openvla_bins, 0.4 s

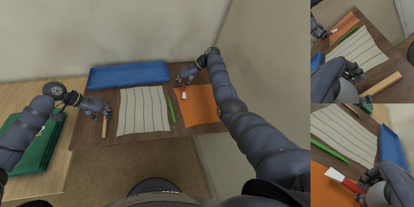R 168 -108 758, -1 60 80, -100 0 0, 10, tips 15 34 125, 21 59 126, 4 59 125, -13 58 121, -28 54 109. L -265 70 627, 0 60 80, -99 13 -9, 36, tips 15 -22 124, 21 -72 126, 4 -73 126, -12 -73 122, -28 -75 109. Base. Head -5 53. Camera 605, 0 -60 -80

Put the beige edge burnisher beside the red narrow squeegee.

109 133 124 128 157 166 0 128 128 128 128 127 128 128 128 128 128 128 128 128 128 128 130 135 139 128 128 128 95 128 128 128 128 128 128 128 128 128 128 128 128 128 128 128 128 128 128 128 128
